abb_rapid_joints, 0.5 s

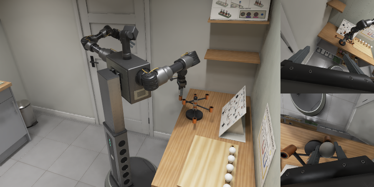R joints 100 1 -122 86 -59 12 -158, 532 -45 190, 1 0 -100, 43 90 0, 43. L joints 65 110 -45 112 -49 44 -92, 389 509 519, 59 -59 -56, -64 -76 13, 110. Torso joints 867. Base. Camera -640 -1332 1186, 44 75 -50, 85 -53 -5
T_ROB_R: MoveAbsJ [100.2,0.8,-121.7,86.3,-58.9,11.8,-158.3], vmax, fine, tool0;
T_ROB_R: g_MoveTo 43.4;
T_ROB_L: MoveAbsJ [65.4,110.2,-44.7,112.2,-49.4,43.7,-91.5], vmax, fine, tool0;
T_ROB_L: g_MoveTo 110.0;
Set_torso [867.4];
Set_base [0.0,0.0,0.0];

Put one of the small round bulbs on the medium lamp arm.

T_ROB_R: MoveAbsJ [99.5,0.5,-122.1,85.7,-58.6,11.5,-158.5], vmax, fine, tool0;
T_ROB_R: g_MoveTo 38.0;
T_ROB_L: MoveAbsJ [65.3,110.1,-44.6,112.1,-49.5,43.6,-91.5], vmax, fine, tool0;
Set_base [0.1,0.0,0.0];
